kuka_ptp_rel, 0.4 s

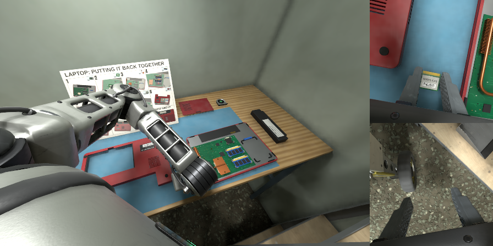R joints -39 1 10 54 -145 8 -51, -36 -281 498, 15 -5 -99, 15 -99 8, 60. L joints 66 26 -109 129 -135 102 154, 278 117 868, 26 27 -93, 72 -70 0, 29. Torso joints 476. Base. Head 28 47. Camera 110 37 1349, 60 32 -73, 47 -88 0

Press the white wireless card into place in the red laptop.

L: PTP_REL {A1 5.50, A2 -0.14, A3 5.45, A4 2.64, A5 8.55, A6 3.11, A7 -0.83}
L: GRIP(18.2)
